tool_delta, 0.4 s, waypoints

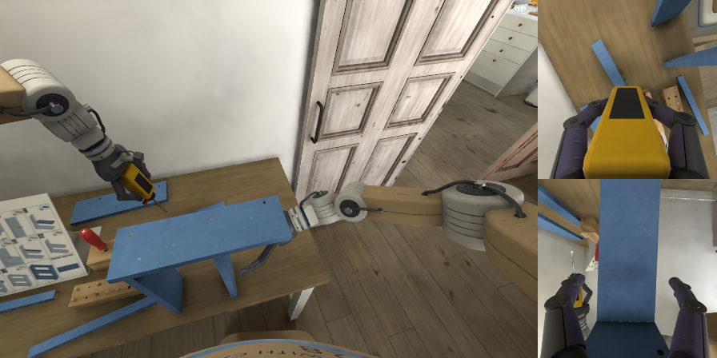R -73 524 242, -90 34 -25, 27 0 -96, 124, tips 0 -71 146, 0 70 147. L -347 468 375, 15 99 6, -6 7 -100, 34, tips 0 25 145, 0 -26 146. Base. Camera 766, 0 75 66, 100 0 0

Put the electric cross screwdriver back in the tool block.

R500500500500500500501t500499500i500500500 L378560563496484456485t500463481i500551468
